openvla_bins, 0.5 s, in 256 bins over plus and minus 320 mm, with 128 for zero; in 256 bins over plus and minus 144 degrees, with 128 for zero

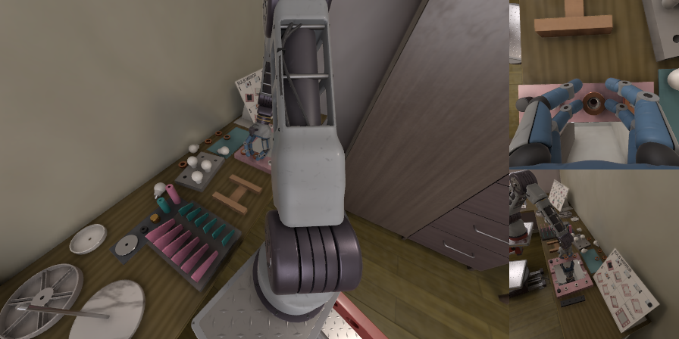R 3 -67 780, -21 88 43, -84 -39 38, 33, tips 18 -24 147, 18 24 147, -18 24 146, -18 -26 147. Base. Camera 571, 0 -70 -72

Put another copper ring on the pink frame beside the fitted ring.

128 130 130 128 128 128 79 128 126 128 128 130 128 128 131 128 128 126 128 128 128 128
